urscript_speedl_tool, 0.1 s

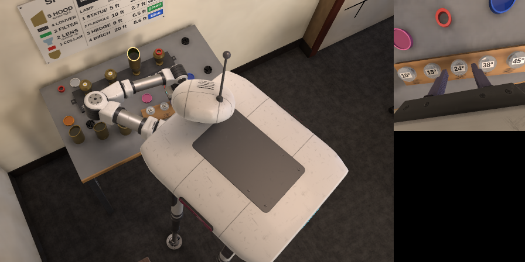R -9 1664 907, 0 100 -1, 90 0 43, 55. Base. Camera 1719, 4 91 41, 100 -5 0

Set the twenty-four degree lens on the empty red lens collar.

speedl(in_tool([0.010, 0.001, 0.032, 0.00, 0.00, 0.00]), a=5)
rq_move(127)
set_base([0.000, 0.000, 0.00])
